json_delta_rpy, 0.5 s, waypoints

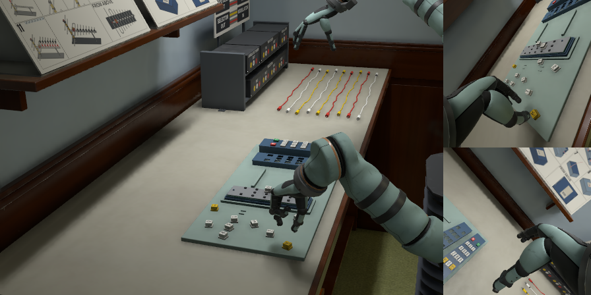R 517 -134 1095, 0 0 -100, 100 0 0, 81, tips 13 -10 103, 18 89 104, 3 90 105. L 474 433 863, 3 -2 -100, -92 40 -4, 11, tips 13 -22 104, 13 -56 105, 5 -37 62. Base. Camera 284 1442 1429, 28 -89 -37, -96 -30 -2

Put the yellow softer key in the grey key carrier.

{"right": {"position": {"x": 0.2, "y": 0.0, "z": -0.1}}, "left": {"position": {"x": -1.1, "y": 3.3, "z": -37.3}, "rotation": {"roll": 0.0, "pitch": 0.2, "yaw": 1.8}, "thumb": {"thumb_x": -0.2, "thumb_y": 0.2, "thumb_z": 0.0}, "index": {"index_x": -0.1, "index_y": 0.2, "index_z": -0.1}, "middle": {"middle_x": -0.4, "middle_y": -0.5, "middle_z": -0.4}}, "base": {"forward": 0.0, "left": -0.2, "turn_left": 0.0}}
